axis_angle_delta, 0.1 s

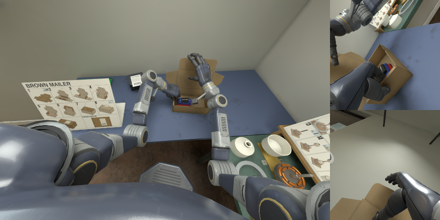R 631 -16 1048, 76 57 -30, 24 18 95, 96, tips 15 -12 123, 21 105 124, 4 107 125, -13 107 121, -27 101 104. L 569 48 842, 26 -14 -95, 2 99 -14, 4, tips 15 -35 124, 20 -54 126, 4 -54 125, -13 -53 121, -29 -51 110. Base. Head 12 57. Camera 100 14 1427, 53 11 -84, 20 -98 0

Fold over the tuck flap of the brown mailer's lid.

right position: 2.3 0.5 -1.1; rotation: 0.60 -0.79 -0.12 3.0; thumb: 0.0 0.0 0.0; index: 0.0 0.0 0.0; ring: 0.0 0.0 0.0; little: -0.1 0.3 -0.2
left position: -0.1 0.0 -0.6; rotation: 0.15 0.98 0.13 0.5; gripper: 0.0; thumb: 0.1 -3.1 -1.4; index: 0.0 2.1 -1.1; middle: 0.0 0.5 -0.2; ring: 0.1 0.5 -0.2; little: 0.1 0.2 -0.1
base: 0.0 0.0 0.0
head: 0.1 0.0
